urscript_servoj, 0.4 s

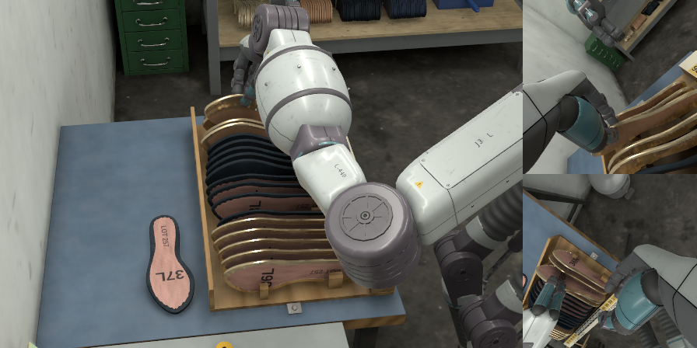R joints 26 104 -25 125 130 -47 94, 474 -315 193, 0 96 -26, 9 -26 -96, 36, tips 21 30 153, 30 86 155, 6 86 155. L joints 87 24 -77 115 56 -61 -7, 584 -177 123, 30 -2 -95, -2 100 -3, 3, tips 22 -45 153, 30 -68 155, 6 -69 153. Torso joints 478. Base. Camera 712 1062 993, -10 -75 -66, -99 12 1
servoj([0.4559, 1.8091, -0.4409, 2.1877, 2.2775, -0.8246, 1.6454]) # right
rq_move(179) # right
set_thumb([0.021, 0.030, 0.153]) # right
set_index([0.030, 0.086, 0.155]) # right
set_middle([0.006, 0.086, 0.155]) # right
servoj([1.5198, 0.4223, -1.3383, 1.9996, 0.9744, -1.0705, -0.1234]) # left
rq_move(249) # left
set_thumb([0.022, -0.045, 0.153]) # left
set_index([0.030, -0.068, 0.155]) # left
set_middle([0.006, -0.069, 0.153]) # left
set_torso([0.478])
set_base([0.000, 0.000, 0.0000])

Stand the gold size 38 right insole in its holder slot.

set_middle([0.006, 0.085, 0.154]) # right
servoj([1.4969, 0.4256, -1.3489, 1.9911, 0.9527, -1.0521, -0.1312]) # left
rq_move(255) # left
set_thumb([0.024, -0.059, 0.148]) # left
set_index([0.029, -0.058, 0.151]) # left
set_middle([0.007, -0.063, 0.151]) # left
set_base([0.000, 0.000, -0.0002])
